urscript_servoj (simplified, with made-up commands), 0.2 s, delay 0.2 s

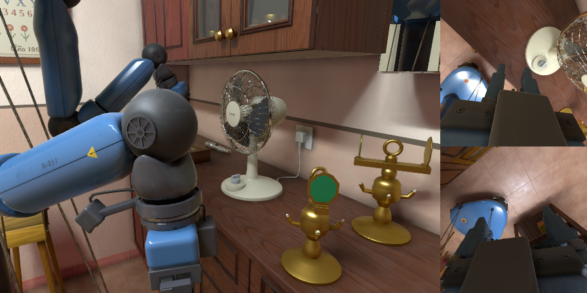R joints 24 -5 119 -2 -108 -26, 383 -355 114, 8 -7 -99, 3 -100 7, 94. L joints 16 -9 143 -6 -110 44, 388 325 235, 37 20 -90, 84 -48 24, 30. Torso joints 802. Base. Camera 392 -633 389, 12 96 -25, 99 -12 0
right: servoj([0.4116, -0.0823, 2.0714, -0.0311, -1.8925, -0.4554])
right: rq_move(0)
left: servoj([0.2792, -0.1561, 2.5002, -0.0978, -1.9117, 0.7684])
left: rq_move(175)
set_torso([0.802])
set_base([0.000, 0.000, 0.0000])

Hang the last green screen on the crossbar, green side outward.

right: servoj([0.4102, -0.0821, 2.0713, -0.0321, -1.8925, -0.4544])
left: servoj([0.5806, -0.0922, 2.3761, -0.1149, -1.9568, 0.7271])
set_base([0.000, 0.000, -0.0005])
